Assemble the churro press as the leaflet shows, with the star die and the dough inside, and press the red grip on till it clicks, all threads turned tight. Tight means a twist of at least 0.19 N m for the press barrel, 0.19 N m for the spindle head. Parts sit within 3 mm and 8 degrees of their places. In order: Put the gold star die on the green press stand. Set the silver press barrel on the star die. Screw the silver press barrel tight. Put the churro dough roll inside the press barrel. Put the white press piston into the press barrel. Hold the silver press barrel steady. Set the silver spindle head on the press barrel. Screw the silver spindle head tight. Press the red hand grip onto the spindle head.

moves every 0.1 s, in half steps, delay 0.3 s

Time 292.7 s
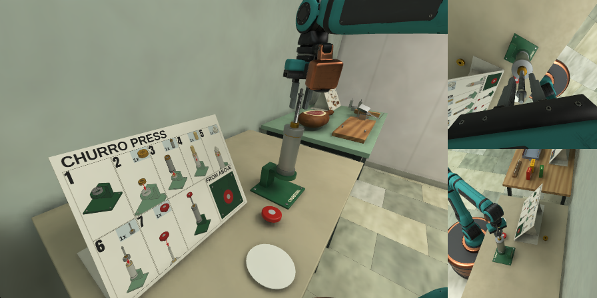C524 R556534403499600500600501504028

hold
hold
R502498498500522500500
R502498498500558500500
R502498498500594500500
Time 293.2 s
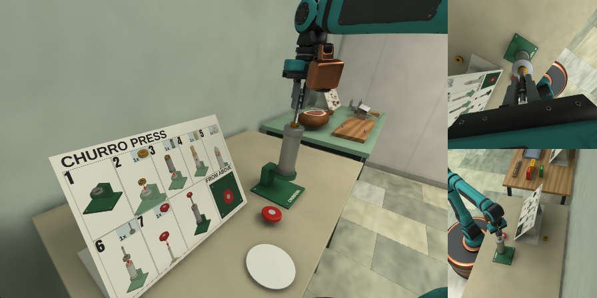C524 R555534403500600500600500507015

R502498498500614500500
R502498498500622500500
R502498499500624500500
R502498499500624500500
R502498499500624500500
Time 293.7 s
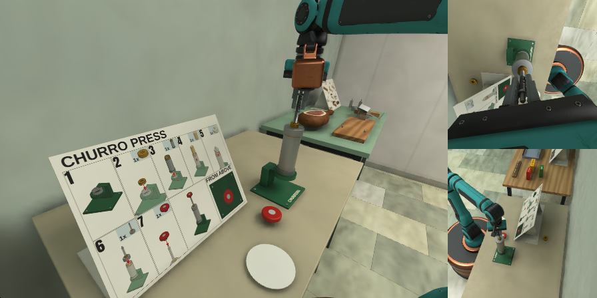C524 R555534403500600500587500450015

R500498500500622500500
R500498500502622501500
R500498500502622501500
R500498502502624500500
R500498502500604500500
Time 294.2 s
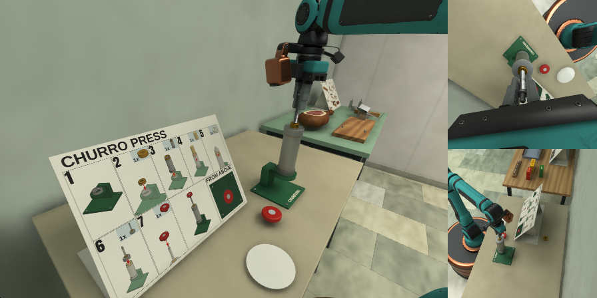C524 R556534403500600500517500402015

R498498502500566500500
hold
hold
hold
hold
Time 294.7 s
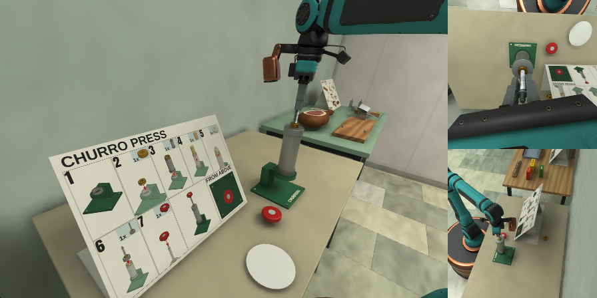C524 R556534402500600500456500410015

R500498504500500500520
hold
hold
hold
hold
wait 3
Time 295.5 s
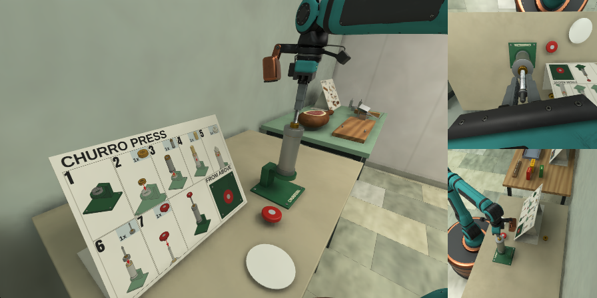C524 R555534403500600500455500411035

hold
R503498496503500505500
R504500496506500513515
R508502494511500521500
R512504492514500529532
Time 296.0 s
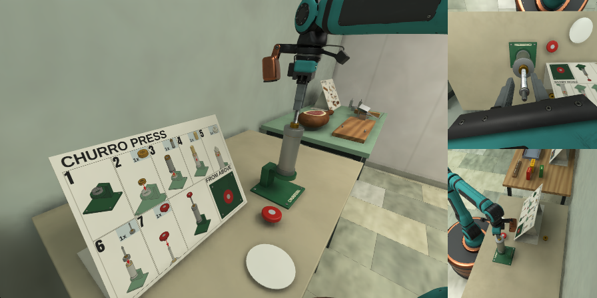C524 R555535403500600500455500411035

R512508492520500535500
R512512492522500540510
R510516493523500542500
R508520494523500544500
R506524495522500543500
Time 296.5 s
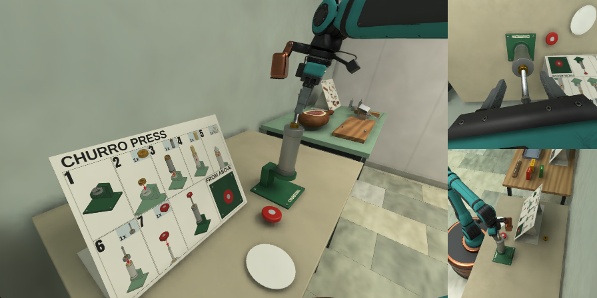C524 R557536402483598508455500411080

R505526496522500543500
R501528497522500543500
R497530499522500545500
R493532503524500544500
R489534505522502543500
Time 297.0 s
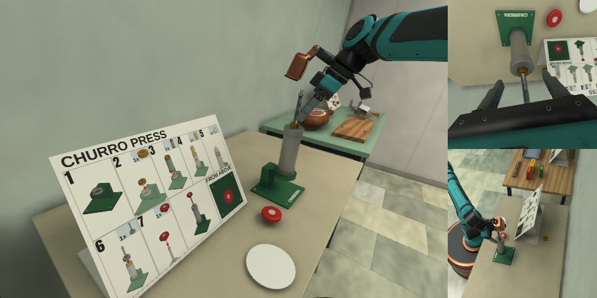C524 R558541401451584524456500410080

R486534508522502543500
R482534508521502541500
R482528509520500537500
R484524509515500531500
R488516507511500521500
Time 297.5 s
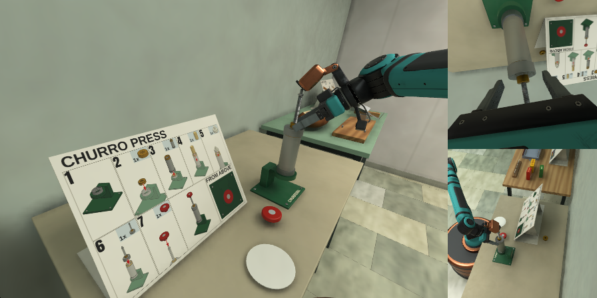C524 R555548403429561535455500411080

R491512504508500514500
hold
R497504499501500502460
R499502498500500500460
R500502500499500498460
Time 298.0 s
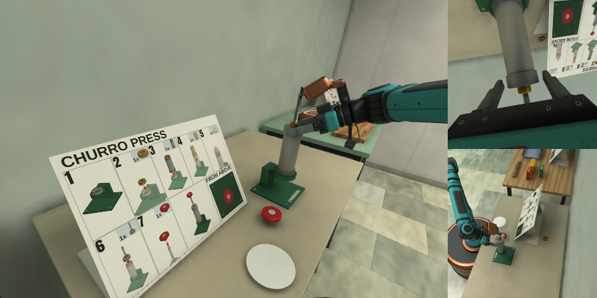C524 R553551404420545540455500411080

R500502500499500498460
R500502500499500498490
R500502500499500498490
R500502500499500498490
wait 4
R501502502499504498500
R501502502499508498500
R501502502499516498500
R501502502499522498500
R502502504499528498500
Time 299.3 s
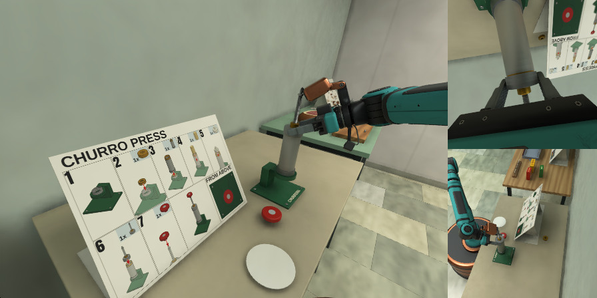C524 R553552404420545540455500411059

R502502504499530498500
R502502504499532498500
R502502503499532498500
R502502503499532498500
R502502503499532498500
